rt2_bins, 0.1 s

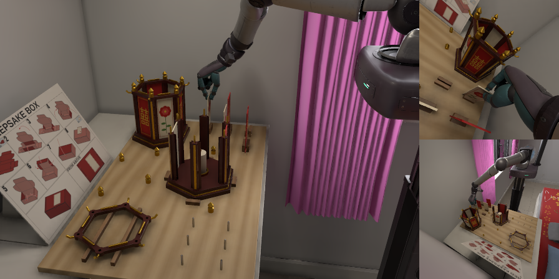R 564 -394 158, -1 0 -100, 100 -3 -1, 0, tips 15 36 124, 17 50 125, 6 44 72, -10 40 64, -21 39 57. Base. Camera 382 906 696, 12 -87 -48, -99 -13 0

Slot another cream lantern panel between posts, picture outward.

0 128 129 134 128 128 128 255 128 128 128 128 128 128 128 128 127 128 128 127 129 128 127 128 128 128
